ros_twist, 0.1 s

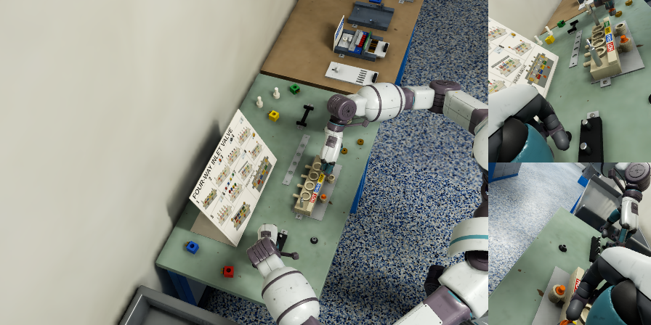R 600 -154 90, 2 4 -100, 6 100 4, 0, tips 24 43 134, 28 69 135, 9 56 79. L 691 220 51, 0 -3 -100, -44 90 -2, 12, tips 24 -35 133, 26 -81 135, 9 -54 93. Base. Camera 334 975 1772, 28 -50 -82, -91 -40 -7

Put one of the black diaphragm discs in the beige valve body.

right_twist: {linear: {x: -0.011, y: 0.005, z: -0.082}, angular: {x: -0.08, y: 0.03, z: 0.14}}
right_gripper: {position: 0.000}
right_thumb: {thumb_x: 0.001, thumb_y: -0.009, thumb_z: 0.009}
right_index: {index_x: -0.007, index_y: 0.010, index_z: 0.005}
right_middle: {middle_x: 0.000, middle_y: 0.000, middle_z: 0.000}
left_twist: {linear: {x: 0.106, y: 0.140, z: -0.039}, angular: {x: 0.03, y: -0.03, z: 0.23}}
left_gripper: {position: 0.013}
left_thumb: {thumb_x: 0.000, thumb_y: 0.000, thumb_z: 0.000}
left_index: {index_x: 0.000, index_y: 0.000, index_z: 0.000}
left_middle: {middle_x: 0.000, middle_y: 0.000, middle_z: 0.000}
cmd_vel: {linear: {x: 0.000, y: 0.000}, angular: {z: 0.00}}
